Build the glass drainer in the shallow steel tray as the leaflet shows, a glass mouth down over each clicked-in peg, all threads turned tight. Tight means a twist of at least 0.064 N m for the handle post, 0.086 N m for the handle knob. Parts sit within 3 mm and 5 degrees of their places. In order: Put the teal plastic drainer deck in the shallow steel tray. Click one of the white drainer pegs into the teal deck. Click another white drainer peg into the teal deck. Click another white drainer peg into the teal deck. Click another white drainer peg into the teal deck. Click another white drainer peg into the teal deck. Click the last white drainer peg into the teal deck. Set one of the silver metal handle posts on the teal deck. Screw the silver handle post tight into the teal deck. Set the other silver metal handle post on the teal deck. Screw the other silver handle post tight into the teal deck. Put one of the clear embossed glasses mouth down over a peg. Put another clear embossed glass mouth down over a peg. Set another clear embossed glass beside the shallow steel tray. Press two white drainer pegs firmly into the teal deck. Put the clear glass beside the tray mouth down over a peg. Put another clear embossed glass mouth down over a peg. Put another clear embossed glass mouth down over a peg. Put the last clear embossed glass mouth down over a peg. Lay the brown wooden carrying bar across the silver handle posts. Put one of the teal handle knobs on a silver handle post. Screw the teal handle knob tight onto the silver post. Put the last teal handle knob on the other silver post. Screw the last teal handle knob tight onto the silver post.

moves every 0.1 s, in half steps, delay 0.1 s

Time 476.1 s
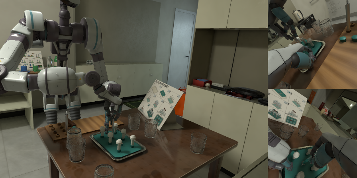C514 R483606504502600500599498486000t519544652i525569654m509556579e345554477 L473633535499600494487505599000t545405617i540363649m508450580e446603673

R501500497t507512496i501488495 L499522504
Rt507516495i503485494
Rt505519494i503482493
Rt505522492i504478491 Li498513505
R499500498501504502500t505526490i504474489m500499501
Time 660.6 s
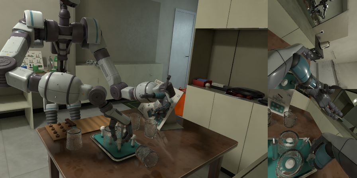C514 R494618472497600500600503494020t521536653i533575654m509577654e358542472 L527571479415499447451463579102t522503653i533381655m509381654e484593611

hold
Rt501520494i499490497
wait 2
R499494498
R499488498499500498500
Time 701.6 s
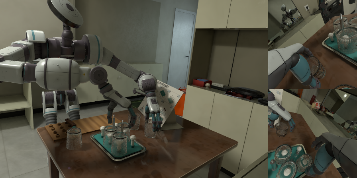C514 R494596471499600503598502478082t521506653i534609655m509609655e357536451 L538621526500600500462501593093t522498653i534384655m509385655e529577666

Lt499489500i500510500m500511500
Lt499489500i500510500m500511500
Lt500492500i500510500m500505500
Lt500504500i500503500m500500499
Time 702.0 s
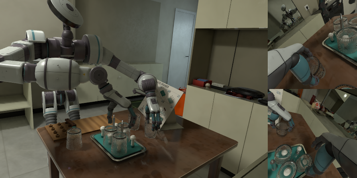C514 R494596471499600503598502478082t521506653i534609655m509609655e357536451 L538621526500600500462501593074t521489653i534396655m509395655e529577666

Lt500497500i500499500m500503499
Lt501487499i499503499m500507498
Lt501476498i499508499m499511498
Lt501476497i499510499m499512498
Lt501475497i499512499m500514498
Lm500515498
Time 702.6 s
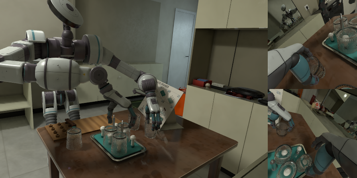C514 R494596471499600503598502478082t521506653i534609655m509609655e357536451 L538621526500600500462500593070t522487653i533396654m509396654e529577666

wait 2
R491490503509504495500t500497500i500503500m500503500 L498476501
R479480505519508487500t500495500i500505500m500505500 L496454499
R465470508527512480500 L490446495498498505500
R455466512534516475500e413528499 L481452494494498513500
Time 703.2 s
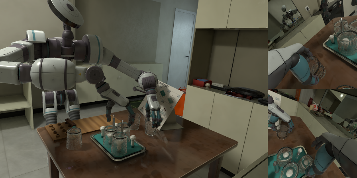C514 R491592473508599514596496473090t521503653i534614655m509613655e348539451 L537614526499600499462501592070t522487653i533396654m509397654e531575666

R450462514539520473500e399532504 L469448492486498526500
R450460515542520470500e395538510 L460446489479496537500
R449458518544520469500 L453440487477496544500
R449460518542520470500 L446438485476496547500
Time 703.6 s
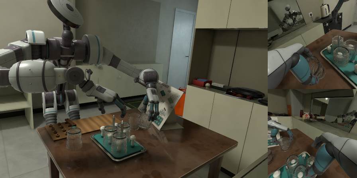C514 R481583478532587539589487456092t521502653i534614655m509614655e326546453 L528603523475596486460502591070t522487653i533396654m509397654e530574668

R449460518542520470500 L445434483474494547500
R449464518544520469500 L443438484475494549500
R450464520544520469500 L444438486477496549500
R450464522544520469500e417540540 L443440484476496547500t500475497
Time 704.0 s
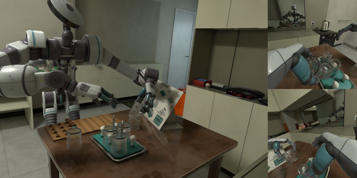C514 R471573482556562555577484439092t521502653i534614655m509614655e306556459 L514588519445578470455503589070t522487653i533396654m509397654e525581670

R450464522544520469500e422542543 L443440484474496547500
R452466521542520470500e429550546 L443444484474496547500
R457472522537516474500e441556549 L449450486479496542500
R463472522534514475500e455564552 L455454486481496536500
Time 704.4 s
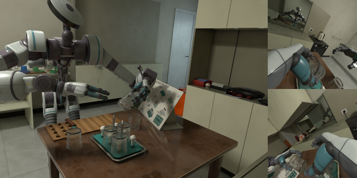C514 R462565487574532559565489425092t521502653i534614655m509614655e292565469 L501574516425550456451503587070t520487653i533397654m509396654e516594669

R467476520532514478500e463576558 L457460486481496536500
R470480517532514478500e472586565 L453460487481498536500
R474480516530514477500e482592570 L450454486479498537500
R488484519521512482500 L452458485481496536500
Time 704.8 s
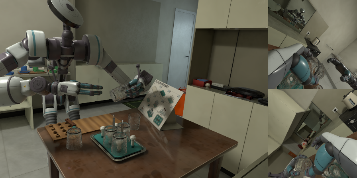C514 R456558491583506555556497417092t521502653i534614655m509614655e285581482 L491564513416522450449502586070t520487653i533397654m509396654e507605665

R505490521512506492500 L457464488484496533500
R512494515505502496500 L469472492488498526500
R508498506 L481482494491498516500
R503500501 L490492497494500508500
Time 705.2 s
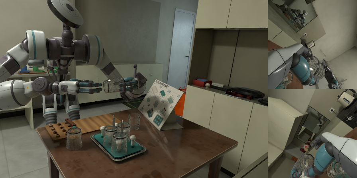C514 R457557493585500553553499415092t521502653i534614655m509614655e288590487 L484556511415502447447499585070t520487653i533397654m509396654e499613661

hold
hold
L500500500
hold
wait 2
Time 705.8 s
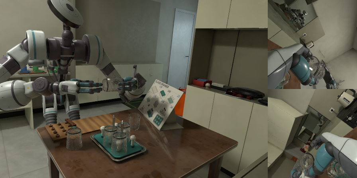C514 R457557493585500553553499415092t521502653i534614655m509614655e288590487 L483556510415500448448500585070t520487653i533397654m509396654e498614661

R498502501
Lt503476497
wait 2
R523504511502502499500
R544508523503502497500
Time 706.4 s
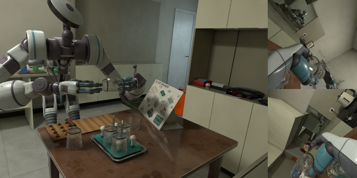C514 R458557494585500553553499415092t521502653i534614655m509614655e290593487 L483556510415500448448500585070t521487653i533397654m509397654e498614661

R552508528
R548504528
R541500526
R533498522
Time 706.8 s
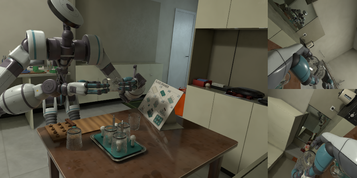C514 R468558499585498553553500415092t521502653i534614655m509614655e303603490 L484556510415500448448500585070t521487653i533397654m509397654e498614661

R520498514
hold
hold
Rt500503500i500499500m500498500
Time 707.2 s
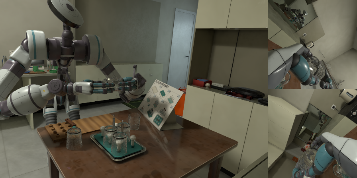C514 R472558502585498552552500415092t521502653i534614655m509614655e307606491 L483556511415500448448500585070t521487653i533397654m509397654e498614661

Rt500506500i500495500m500495500
Rt500509500i500492500m500492500
Rt500511500i500490500m500490500
Rt500511500i500489500m500489500
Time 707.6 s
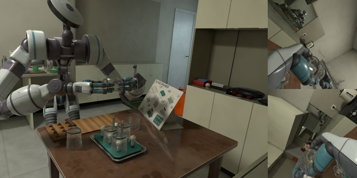C514 R472558502585498552552500415079t521509653i534608655m509608655e307606491 L483556511415500448448500585070t521487653i533397654m509397654e498614661

Rt500511500i500489500m500489500
Rt500501500i500501500m500500499
Rt501509500i500499500m500498499
Rt501518498i499495499m500494498
Rt501523497i499491499m500490498
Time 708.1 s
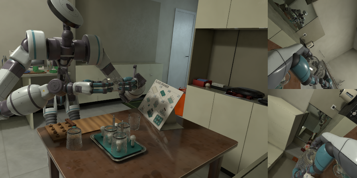C514 R472558502585498552552500415065t522516653i534600655m509601654e307606491 L484556510415500447447500585070t521487653i533397654m509396654e498614661

hold
Rt501524497i499488499m500486498
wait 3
Lt501481499i500509500m500511499
Lt500494500i500503500m500504500
Lt500501500i500499500m500499500
hold
L500500500i500499500
Lt500501500i500499500m500499500
Lt500503500i500497500m500498500
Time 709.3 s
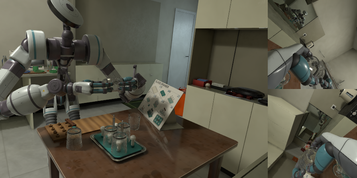C514 R472558502585498552552500415064t521515653i534599655m509600654e307606491 L484556510415500447447500585074t520489653i533394654m509394654e498614661

R500500500 Lt501507500i500493500m500494500
Lt501509500i500491500m500490500
Lt501510500i500490500m500489500
Lt500508500i500493500m500492500
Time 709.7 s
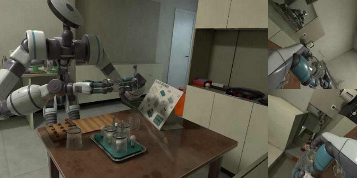C514 R472558502585498552552500415064t521516653i534599655m509600654e307606491 L484556510415500448448500585090t521497653i534386655m509386655e498614661

hold
Lm500499500
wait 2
L501500502
hold
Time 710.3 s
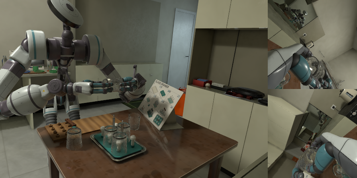C514 R472558502585498552552500415064t521516653i534599655m509600654e307606491 L484556511415500448448500585102t521503653i534381655m509381655e498614661

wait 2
L503500501
R500494500 L505500502
R495474498e502488487 L517500513
R490450495e501476474 L533498522
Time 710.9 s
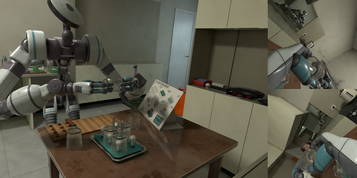C514 R472557502585498552552500415064t521516653i534599655m509600654e307605490 L484556511415500448448500585102t521503653i534381655m509381655e498614662

R484424491e503460461 L547498530
R481406490e506450451 L551498535500500500500
R480394490e508442446 L545500531
R482396491497498499500t503525496e510436444 L533500520
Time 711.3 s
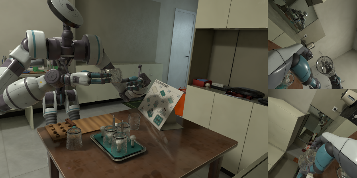C514 R468540499585498552552500415064t521516653i534599655m509600654e308595480 L495556517415500447447499585102t521503653i534381655m509381655e497612667

R488414496489492500500e497412437 L516500509
R492436496478484504500e482388432 L505500502
R497456499467476508500e476378438
R499472498461472510500e479380448
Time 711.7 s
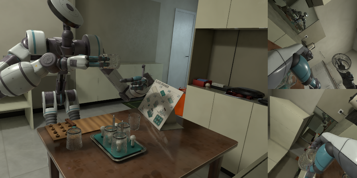C514 R466524499581506559559492420064t521516653i534599655m509600654e306573467 L498556519415500447447499585102t521503653i534381655m509381655e497612667

R502478499458470508500e489388457
R504482499457470509500e499396462
R504480499457470509500e515416469
R504482501457468509500e534448475
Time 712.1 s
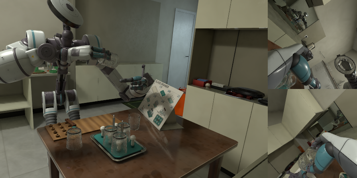C514 R466520500565531569576475440064t521516653i534599655m509600654e306552459 L498556519415500447447499585102t521503653i534381655m509381655e497612667

R506484504457468509500e550468478
R507486508455468510500
R505486509455468510500
R506488511457468509500 L501500502
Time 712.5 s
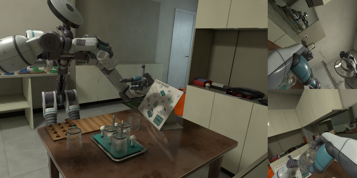C514 R466518501545558567589466470064t521516653i534599655m509600654e318546454 L498556519415500447447499585102t521503653i534381655m509381655e497612667

R508490510457470509500
R508492512457470509500
R507494513457470509500
R507496513457470509500
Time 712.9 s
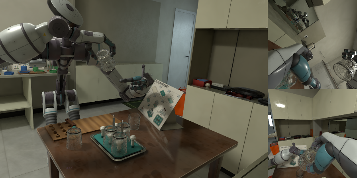C514 R467518503526580553595468502064t522516653i534599655m509600654e332537451 L498556519415500447447499585102t521503653i534381655m509381655e497612667

R507498513455470512500
R507502514455470512500e562438495
R507506514457470509500
R505510513457470509500
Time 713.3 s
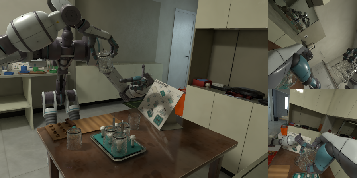C514 R467519504510595528593481532064t522516653i534599655m509600654e345526449 L498556519415500447447500585102t521503653i534381655m509381655e497612667

R505522513459472510500
R505536513465476508500
R503566509479484505500
R500590506e491540499
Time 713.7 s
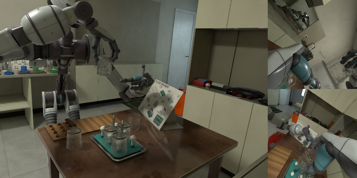C514 R468526506500600502585499553064t522516653i534599655m509600655e354522450 L498556519415500447447499585102t521503653i534381655m509381655e497612667

R498606501e478554499
R497606499e475558500
R500606500e478562504
R501606502e479562505
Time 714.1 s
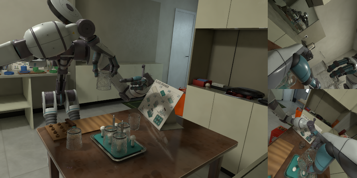C514 R468549506499600501584500554064t522516653i534599655m509600655e349534450 L498556519415500447447499585102t521503653i534381655m509381655e497612667

R501608502t500525496e479560507
R500608500e477558508
R500606500e478556510
R500604500e481556511
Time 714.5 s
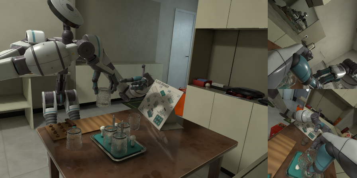C514 R468572506500600501584500554064t521516653i534599655m509600655e345547452 L498556519415500447447499585102t521503653i534381655m509381655e497612667

R498596501e483552512
R500582500e484544510
R500558500499500498500e490528508
R500536500
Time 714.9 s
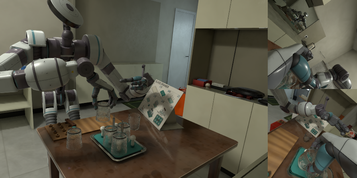C514 R468592506500600501584500554064t521516653i534599655m509600655e342556454 L498556519415500447447499585102t521503653i534381655m509381655e497612667

R499516503
hold
R500498500
hold
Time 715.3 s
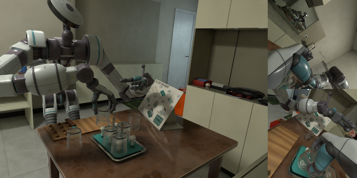C514 R468596506500600501584500554064t521516653i534599655m509600655e341558455 L498556519415500447447499585102t521503653i534381655m509381655e497612667

hold
hold
R499522503499500498500
R497548503498500494500
R496568501
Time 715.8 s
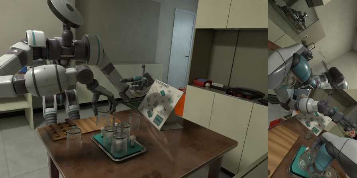C514 R468601507502600500584498554064t521516653i534599655m509600655e340561456 L498556519415500447447499585102t521503653i534381655m509381655e497612667

R497570499
R498562501
R500544500e494516506
R500522500e496504501
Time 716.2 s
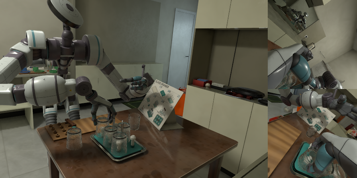C514 R467614507503600500584498554064t521516653i534599655m509600655e338567458 L498556519415500447447499585102t521503653i534381655m509381655e497612667

hold
hold
hold
hold
R502502499
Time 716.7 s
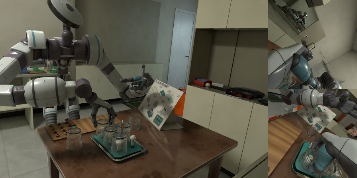C514 R467615507503600500584498554064t521516653i534599655m509600655e338567458 L498556519415500447447499585102t521503653i534381655m509381655e497612667

R502504499
R500506500
R500506500
R500508500
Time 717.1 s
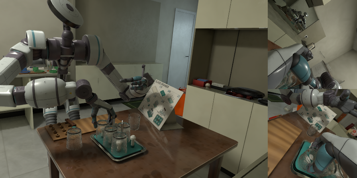C514 R468616506503600500584498554064t521516653i534599655m509600655e338568458 L498556519415500447447499585102t521503653i534381655m509381655e497612667

R500510500
R500498500
hold
hold
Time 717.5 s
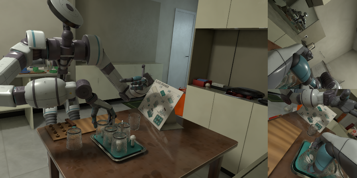C514 R468616506503600500584498554064t521516653i534599655m509600655e338568459 L498556519415500447447499585102t521503653i534381655m509381655e497612667

hold
hold
hold
R500498500
R500494500
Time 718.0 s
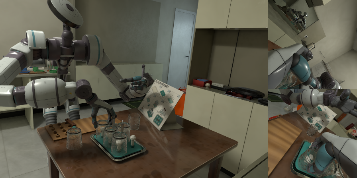C514 R468616507503600500584498554064t521516653i534599655m509600655e338568459 L498556519415500447447499585102t521503653i534381655m509381655e497612667

R498492501
R496494501
R496498501
R498504501t502525496i500489499m499487497
